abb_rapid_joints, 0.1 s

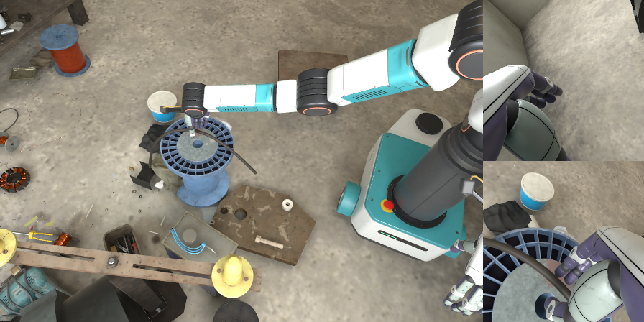R joints 10 36 65 48 1 -74 88, 128 -765 329, 24 6 -97, -87 -43 -24, 26, tips 16 26 122, 21 68 123, 4 68 123, -12 68 120, -27 70 108. L joints 24 -1 -58 137 -32 -115 38, 379 -49 576, 0 0 -100, -100 0 0, 93, tips 15 10 122, 21 -103 119, 4 -105 123, -13 -106 119, -28 -102 98. Torso joints 94. Camera 693 -391 1221, -50 -17 -85, -40 92 5
T_ROB_R: MoveAbsJ [10.3,36.5,65.0,48.1,1.3,-74.2,87.6], vmax, fine, tool0;
T_ROB_R: g_MoveTo 26.4;
T_ROB_R: Set_thumb [15.5,26.4,121.7];
T_ROB_R: Set_index [21.1,67.6,123.0];
T_ROB_R: Set_middle [4.1,68.1,122.7];
T_ROB_R: Set_ring [-12.2,67.6,119.7];
T_ROB_R: Set_little [-27.3,69.8,107.6];
T_ROB_L: MoveAbsJ [24.0,-1.4,-58.0,137.2,-31.8,-115.2,38.0], vmax, fine, tool0;
T_ROB_L: g_MoveTo 93.1;
T_ROB_L: Set_thumb [15.0,9.7,122.0];
T_ROB_L: Set_index [21.3,-103.4,119.1];
T_ROB_L: Set_middle [4.0,-104.9,122.9];
T_ROB_L: Set_ring [-12.6,-105.6,119.4];
T_ROB_L: Set_little [-28.4,-101.5,98.4];
Set_torso [94.2];

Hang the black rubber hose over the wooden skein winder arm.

T_ROB_R: MoveAbsJ [10.3,36.4,64.9,48.2,1.2,-74.2,87.7], vmax, fine, tool0;
T_ROB_R: g_MoveTo 22.5;
T_ROB_R: Set_thumb [14.5,27.4,121.7];
T_ROB_R: Set_index [21.1,66.6,123.0];
T_ROB_R: Set_middle [4.3,67.7,122.7];
T_ROB_R: Set_ring [-12.2,67.4,119.7];
T_ROB_R: Set_little [-27.3,69.3,107.6];
